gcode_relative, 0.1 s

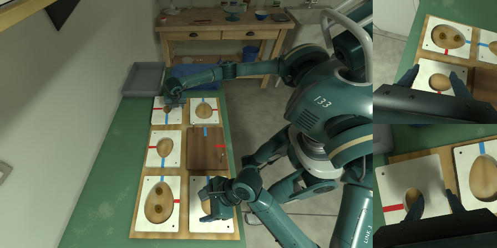R 610 -230 79, 2 -34 -94, -100 -6 0, 54. L 487 298 135, 49 0 -87, 0 -100 0, 75. Base. Camera 516 463 749, 4 -64 -76, -100 -2 -4

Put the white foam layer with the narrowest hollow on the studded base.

T1 G91 G1 X-6.1 Y3.7 Z14.6 A0.0 B0.1 C5.8 S44.0
